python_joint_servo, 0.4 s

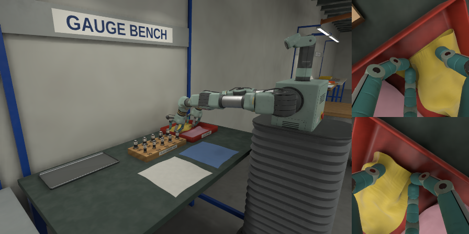R joints 83 -4 -98 16 -112 73 1, 755 -100 881, 34 0 -94, -94 -1 -34, 31, tips 0 -50 147, 12 2 148, -3 8 146. L joints 87 6 -109 38 -108 66 19, 748 112 883, 38 -1 -93, 93 1 38, 31, tips 0 50 147, 9 -5 147, -9 -5 147. Torso joints 374. Base. Camera -192 1156 1372, 64 -72 -26, -75 -67 0
right.servo_j([1.444, -0.062, -1.718, 0.277, -1.959, 1.271, 0.024])
right.gripper.move(0.031)
right.move_thumb(0.000, -0.050, 0.147)
right.move_index(0.012, 0.002, 0.148)
right.move_middle(-0.003, 0.008, 0.146)
left.servo_j([1.513, 0.108, -1.897, 0.668, -1.887, 1.157, 0.324])
left.gripper.move(0.031)
left.move_thumb(0.000, 0.050, 0.147)
left.move_index(0.009, -0.005, 0.147)
left.move_middle(-0.009, -0.005, 0.147)
torso.move(0.374)
base.move(0.000, 0.000, 0.000)

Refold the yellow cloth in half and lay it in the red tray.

right.servo_j([1.438, -0.080, -1.714, 0.236, -1.954, 1.269, 0.000])
right.gripper.move(0.034)
right.move_index(0.008, 0.005, 0.146)
right.move_middle(-0.016, 0.003, 0.147)
left.servo_j([1.512, 0.107, -1.896, 0.665, -1.886, 1.157, 0.321])
left.gripper.move(0.023)
left.move_thumb(0.000, 0.036, 0.148)
left.move_middle(-0.008, -0.005, 0.147)
